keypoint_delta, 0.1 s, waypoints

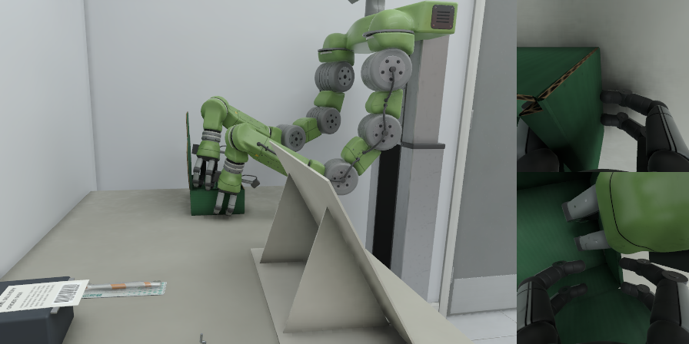R -168 286 1150, -13 96 -25, -1 -25 -97, 44, tips 18 -30 131, 18 30 137, -18 33 132, -18 -30 130. L -111 359 1126, -26 96 14, 10 17 -98, 6, tips 18 3 123, 18 -18 126, -18 -17 129, -18 4 125. Base. Camera 364, 0 20 98, 100 -1 0

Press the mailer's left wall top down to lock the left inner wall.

R496503502494495490504506519t500500500i500490493m500498499r500499501 L502510499499498507500500496t500492499i500517494m500516490r500492494 B500500500
